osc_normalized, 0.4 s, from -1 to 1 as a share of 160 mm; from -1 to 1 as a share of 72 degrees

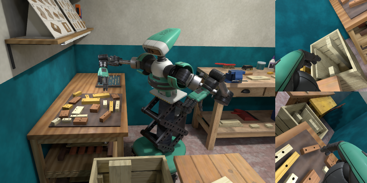R 515 -116 182, 14 1 -99, 33 94 6, 96, tips 15 -12 123, 24 105 124, 6 106 125, -10 40 66, -22 39 60. L 294 494 200, 1 0 -100, -95 31 -1, 96, tips 15 12 123, 21 -106 124, 4 -106 125, -13 -107 122, -28 -104 102. Base. Camera 1024 1011 649, -54 -75 -38, -82 57 3

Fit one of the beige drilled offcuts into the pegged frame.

[-0.079, 0.010, -0.037, -0.005, 0.090, -0.014, -1.00, 0.000, 0.000, 0.000, 0.000, 0.000, 0.000, 0.000, 0.000, 0.000, 0.000, 0.000, 0.000, 0.000, 0.000, 0.000, 0.000, 0.000, 0.000, 0.000, 0.000, 0.000, -1.00, 0.000, 0.000, 0.000, 0.000, 0.000, 0.000, 0.000, 0.000, 0.000, 0.000, 0.000, 0.000, 0.000, 0.000, 0.000, 0.000, 0.000, 0.000]
